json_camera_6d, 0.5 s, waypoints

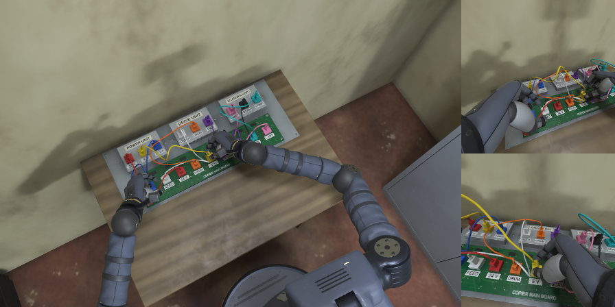R -72 -3 1514, -52 46 72, -29 -89 36, 3, tips 9 34 124, 16 58 126, 7 45 62, -10 43 55, -22 42 50. L -228 99 1381, 47 4 88, 47 83 -29, 14, tips 15 -27 124, 15 -67 125, 7 -43 74, -10 -40 66, -21 -39 60. Base. Camera 1489, 3 -35 -94
{"right": {"position": [-0.072, -0.003, 1.514], "rotation": [-0.803, 0.021, -0.595, -0.290, -0.887, 0.359], "gripper": 0.003, "thumb": [0.009, 0.034, 0.124], "index": [0.016, 0.058, 0.126], "middle": [0.007, 0.045, 0.062], "ring": [-0.010, 0.043, 0.055], "little": [-0.022, 0.042, 0.050]}, "left": {"position": [-0.228, 0.099, 1.381], "rotation": [0.746, -0.554, -0.370, 0.473, 0.831, -0.292], "gripper": 0.014, "thumb": [0.015, -0.027, 0.124], "index": [0.015, -0.067, 0.125], "middle": [0.007, -0.043, 0.074], "ring": [-0.010, -0.040, 0.066], "little": [-0.021, -0.039, 0.060]}, "base": [0.000, 0.000, 0.000]}

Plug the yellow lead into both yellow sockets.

{"right": {"position": [-0.072, -0.006, 1.502], "rotation": [-0.803, 0.021, -0.596, -0.289, -0.888, 0.358], "gripper": 0.000, "thumb": [0.016, 0.042, 0.123], "index": [0.017, 0.050, 0.125], "middle": [0.007, 0.044, 0.066], "ring": [-0.010, 0.042, 0.058], "little": [-0.021, 0.041, 0.054]}, "left": {"position": [-0.228, 0.099, 1.381], "rotation": [0.746, -0.554, -0.370, 0.473, 0.831, -0.292], "gripper": 0.014, "thumb": [0.015, -0.027, 0.124], "index": [0.014, -0.067, 0.125], "middle": [0.007, -0.043, 0.075], "ring": [-0.010, -0.040, 0.067], "little": [-0.021, -0.039, 0.059]}, "base": [0.000, 0.000, 0.000]}
